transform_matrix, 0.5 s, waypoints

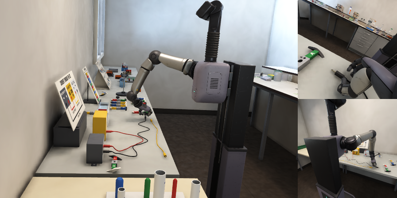R 343 -390 21, -4 -42 -91, -100 8 0, 13, tips 14 22 91, 14 58 91, 5 37 62, -8 34 56. Base. Camera 521 1433 568, -10 -97 -23, -99 9 6
matrix: -0.073 -0.997 -0.039 0.343 -0.903 0.083 -0.421 -0.390 0.423 0.005 -0.906 0.021; gripper: 0.013; thumb: 0.014 0.022 0.091; index: 0.014 0.058 0.091; middle: 0.005 0.037 0.062; ring: -0.008 0.034 0.056
base: 0.000 0.000 0.000

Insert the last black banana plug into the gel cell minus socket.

matrix: -0.081 -0.996 -0.042 0.340 -0.902 0.091 -0.421 -0.397 0.423 0.004 -0.906 -0.003; thumb: 0.015 0.021 0.090
